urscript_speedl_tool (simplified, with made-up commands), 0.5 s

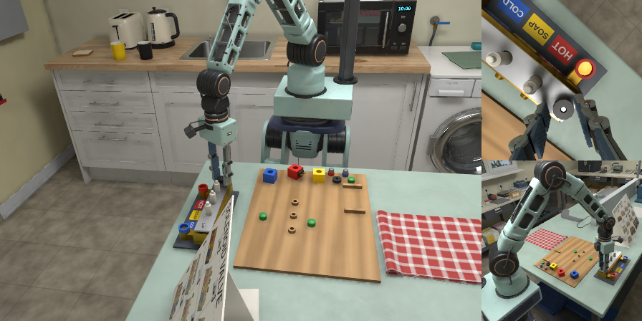R -90 625 966, -1 100 -1, -71 0 71, 36. Base. Camera 709, -3 51 86, 100 5 0

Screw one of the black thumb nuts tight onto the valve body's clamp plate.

speedl(in_tool([0.000, 0.001, 0.000, 0.00, 0.00, -2.18]), a=5)
rq_move(189)
set_base([0.000, 0.000, 0.000])
